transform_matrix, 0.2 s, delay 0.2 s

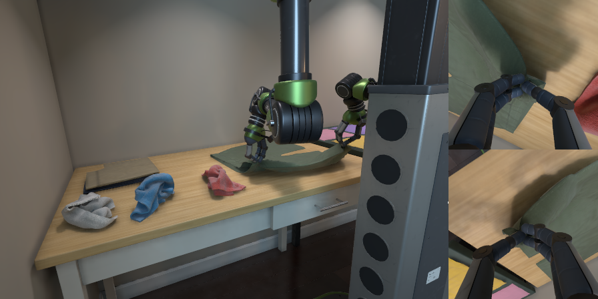R 298 -223 917, 25 15 -96, 34 91 23, 0, tips 0 -5 141, 12 6 144, -12 6 144. L 374 148 885, 22 -18 -96, -29 93 -24, 0, tips 0 6 142, 12 -6 144, -12 -6 144. Base. Camera -447 611 1184, 90 -36 -26, -38 -92 -5
right matrix: -0.905 0.344 0.249 0.298 0.386 0.911 0.146 -0.223 -0.176 0.229 -0.957 0.917; gripper: 0.000; thumb: 0.000 -0.005 0.141; index: 0.012 0.006 0.144; middle: -0.012 0.006 0.144
left matrix: -0.930 -0.292 0.225 0.374 -0.333 0.926 -0.176 0.148 -0.157 -0.239 -0.958 0.885; gripper: 0.000; thumb: 0.000 0.006 0.142; index: 0.012 -0.006 0.144; middle: -0.012 -0.006 0.144
base: 0.000 0.000 0.000

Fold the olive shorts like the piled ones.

right matrix: -0.793 0.465 0.393 0.331 0.568 0.797 0.203 -0.221 -0.219 0.385 -0.897 0.958; thumb: 0.000 0.012 0.131; index: 0.012 -0.008 0.137; middle: -0.012 -0.009 0.137
left matrix: -0.838 -0.416 0.352 0.394 -0.511 0.826 -0.239 0.149 -0.191 -0.380 -0.905 0.911; thumb: 0.000 -0.012 0.132; index: 0.012 0.008 0.137; middle: -0.012 0.008 0.137
